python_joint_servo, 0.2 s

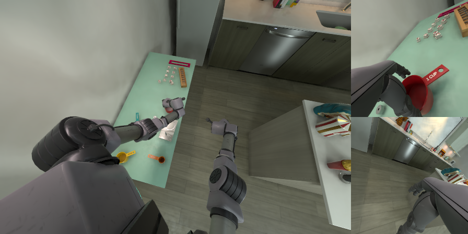R joints 50 -23 12 138 34 -138, 616 89 134, 0 0 -100, 100 0 0, 96, tips 15 -12 123, 26 105 124, 5 106 125, -16 106 122, -40 102 103. L joints 20 10 42 -29 -70 109, 446 483 52, 0 0 -100, 19 -98 0, 96, tips 15 12 123, 26 -105 124, 5 -107 125, -11 -40 66, -27 -38 60. Torso joints 716. Base. Camera 195 48 956, 24 33 -92, 81 -59 0
right.servo_j([0.877, -0.394, 0.214, 2.408, 0.592, -2.405])
right.gripper.move(0.096)
right.move_thumb(0.015, -0.012, 0.123)
right.move_index(0.026, 0.105, 0.124)
right.move_middle(0.005, 0.106, 0.125)
right.move_ring(-0.016, 0.106, 0.122)
right.move_little(-0.040, 0.102, 0.103)
left.servo_j([0.351, 0.176, 0.728, -0.508, -1.222, 1.904])
left.gripper.move(0.096)
left.move_thumb(0.015, 0.012, 0.123)
left.move_index(0.026, -0.105, 0.124)
left.move_middle(0.005, -0.107, 0.125)
left.move_ring(-0.011, -0.040, 0.066)
left.move_little(-0.027, -0.038, 0.060)
torso.move(0.716)
base.move(0.000, 0.000, 0.000)

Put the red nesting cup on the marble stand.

left.move_thumb(0.015, 0.011, 0.123)
left.move_index(0.026, -0.105, 0.125)
left.move_middle(0.005, -0.106, 0.126)
left.move_little(-0.027, -0.038, 0.059)
